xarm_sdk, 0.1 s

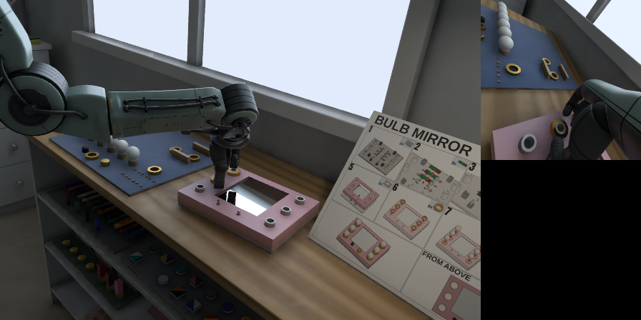R 596 -136 44, 1 2 -100, 71 70 3, 27, tips 22 24 129, 22 88 130, 8 53 86, -14 48 77. Base. Camera -21 -716 498, 69 58 -43, 67 -74 9
arm.set_servo_cartesian([595.5, -135.8, 44.0, 178.5, -0.5, 134.8])
arm.set_gripper_position(200)
arm.move_thumb(21.7, 24.1, 128.9)
arm.move_index(22.0, 88.1, 130.3)
arm.move_middle(7.9, 52.7, 86.3)
arm.move_ring(-13.5, 48.2, 77.4)
base.move(0.0, 0.0, 0.0)

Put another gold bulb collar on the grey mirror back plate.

arm.set_servo_cartesian([588.9, -118.8, 55.8, 178.8, -0.3, 130.3])
arm.set_gripper_position(206)
arm.move_thumb(21.8, 24.3, 128.9)
arm.move_index(21.6, 88.6, 130.1)
arm.move_middle(7.9, 52.4, 88.4)
arm.move_ring(-13.5, 48.5, 78.6)
